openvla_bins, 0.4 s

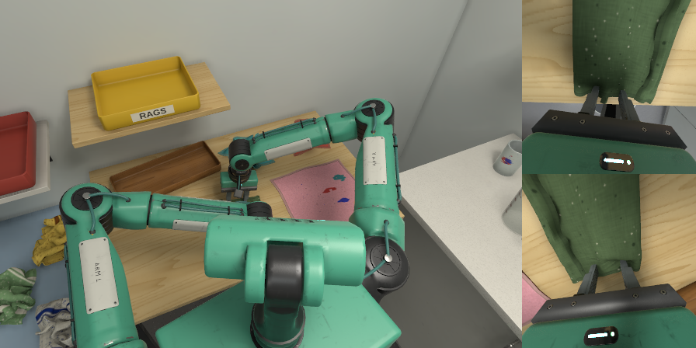R -79 88 1128, -11 69 72, -98 5 -20, 42. L -31 249 982, -12 66 74, 98 -6 21, 38. Base. Camera 921, 1 -67 -74

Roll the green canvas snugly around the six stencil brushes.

128 130 130 128 128 128 98 127 131 131 128 128 128 88 128 128 128
